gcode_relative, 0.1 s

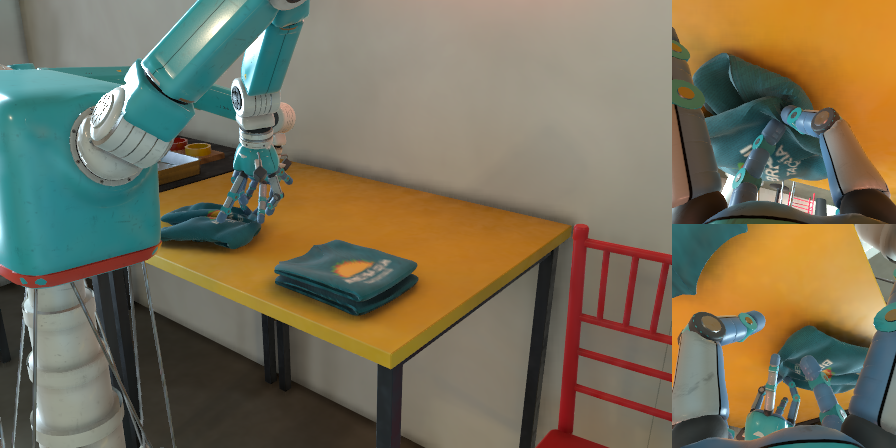R 310 -217 125, 8 16 -98, -16 98 15, 45, tips 0 -29 123, 96 0 108, 0 30 123, -96 0 108. L 430 -51 38, -26 13 -96, 82 -50 -29, 1, tips 0 6 123, 91 0 113, 0 -8 122, -97 0 108. Base. Camera -440 -1147 534, 67 65 -36, 69 -72 -1

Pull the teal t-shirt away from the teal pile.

T1 G91 G1 X0.0 Y0.0 Z0.0 A0.0 B0.0 C0.0 S45.9
T2 G91 G1 X3.2 Y0.4 Z2.3 A-1.6 B0.3 C-1.7 S0.1
